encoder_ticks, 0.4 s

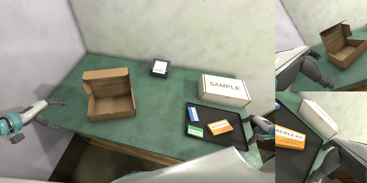R joints -44 28 44 104 44 -45 6, 190 -592 17, -1 0 -100, 84 -54 -1, 96, tips 15 -12 123, 21 105 124, 4 106 125. L joints 1 35 0 115 61 -60 -2, 435 236 135, 8 -42 -91, -92 31 -22, 90, tips 15 6 124, 21 -100 126, 4 -99 126. Torso joints 406. Base. Head -15 52. Camera 111 -20 616, 60 -16 -79, -26 -97 0
1553,2364,2543,3233,2553,1541,2113,96,15,-12,123,21,105,124,4,106,125,2065,2443,2052,3352,2743,1368,2021,90,15,6,124,21,-100,126,4,-99,126,406,0,0,2048,1878,2639

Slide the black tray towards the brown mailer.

1608,2310,2490,3325,2418,1470,2197,96,15,-12,123,21,105,125,4,107,125,2065,2443,2052,3351,2744,1368,2021,90,15,6,125,21,-99,126,4,-99,126,406,0,0,2048,1879,2639
